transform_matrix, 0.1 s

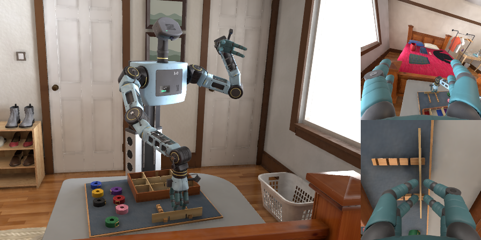R 563 -333 74, 0 0 -100, 90 -43 0, 9, tips 19 -12 131, 19 13 131, -19 12 131, -19 -13 131. L 407 157 711, 80 -59 -13, -56 -80 21, 112, tips 19 66 131, 19 -66 131, -19 -66 131, -19 66 131. Base. Camera 1416 -1171 739, -69 68 -24, 69 72 4
right matrix: 0.429 0.903 -0.003 0.563 0.903 -0.429 0.000 -0.333 -0.001 -0.002 -1.000 0.074; gripper: 0.009; thumb: 0.019 -0.012 0.131; index: 0.019 0.013 0.131; middle: -0.019 0.012 0.131; ring: -0.019 -0.013 0.131
left matrix: 0.228 -0.562 0.795 0.407 0.099 -0.799 -0.593 0.157 0.969 0.213 -0.127 0.711; gripper: 0.112; thumb: 0.019 0.066 0.131; index: 0.019 -0.066 0.131; middle: -0.019 -0.066 0.131; ring: -0.019 0.066 0.131
base: 0.000 0.000 0.000

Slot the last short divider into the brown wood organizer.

right matrix: 0.428 0.904 -0.002 0.563 0.904 -0.428 -0.001 -0.333 -0.002 -0.001 -1.000 0.070; index: 0.019 0.012 0.131
left matrix: 0.227 -0.562 0.795 0.407 0.099 -0.799 -0.593 0.157 0.969 0.214 -0.126 0.711
